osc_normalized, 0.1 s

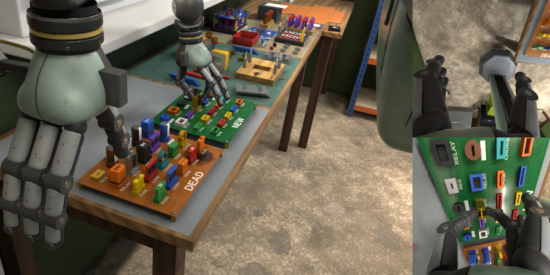R 511 -355 39, -17 0 -99, -99 4 17, 9, tips 0 -14 144, 23 78 145, 0 12 146, -23 79 145. L 399 269 216, 0 0 -100, 0 -100 0, 126, tips 0 76 145, 23 -74 147, 0 -74 147, -23 -74 147. Base. Camera 179 535 471, 27 -82 -51, -93 -36 8

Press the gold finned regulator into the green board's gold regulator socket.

[0.002, 0.000, -0.015, 0.000, 0.000, 0.000, 1.00, 0.000, 0.000, 0.000, 0.000, 0.000, 0.000, 0.000, 0.000, 0.000, 0.000, 0.000, 0.000, 0.000, 0.000, 0.000, 0.000, 0.000, 0.000, -1.00, 0.000, 0.000, 0.000, 0.000, 0.000, 0.000, 0.000, 0.000, 0.000, 0.000, 0.000, 0.000, 0.000, 0.000, 0.000]
